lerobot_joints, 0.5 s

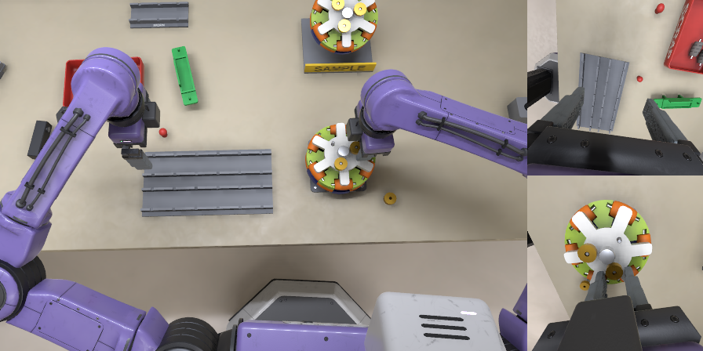R joints 111 27 81 99 -38 -107 5, 469 -50 97, 0 0 -100, 99 14 0, 32. L joints 115 74 90 107 -19 -144 6, 437 362 177, 0 0 -100, 100 8 0, 94. Torso joints 580. Base. Camera 142 132 963, 29 1 -96, 5 -100 0
{"right_j1.pos": 110.9, "right_j2.pos": 27.5, "right_j3.pos": 80.8, "right_j4.pos": 98.7, "right_j5.pos": -37.9, "right_j6.pos": -106.6, "right_j7.pos": 5.4, "right_grip.pos": 34, "left_j1.pos": 114.7, "left_j2.pos": 74.2, "left_j3.pos": 90.1, "left_j4.pos": 106.7, "left_j5.pos": -19.0, "left_j6.pos": -143.8, "left_j7.pos": 6.4, "left_grip.pos": 100, "t1.pos": 580.5, "forward.pos": 0.0, "left.pos": 0.0, "turn_left.pos": 0.0}

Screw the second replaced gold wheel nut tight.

{"right_j1.pos": 101.6, "right_j2.pos": 26.5, "right_j3.pos": 90.8, "right_j4.pos": 96.4, "right_j5.pos": -40.0, "right_j6.pos": -116.4, "right_j7.pos": -35.3, "right_grip.pos": 34, "left_j1.pos": 114.5, "left_j2.pos": 74.3, "left_j3.pos": 90.2, "left_j4.pos": 106.8, "left_j5.pos": -19.2, "left_j6.pos": -143.7, "left_j7.pos": 6.3, "left_grip.pos": 100, "t1.pos": 581.2, "forward.pos": 0.1, "left.pos": 0.0, "turn_left.pos": 0.0}
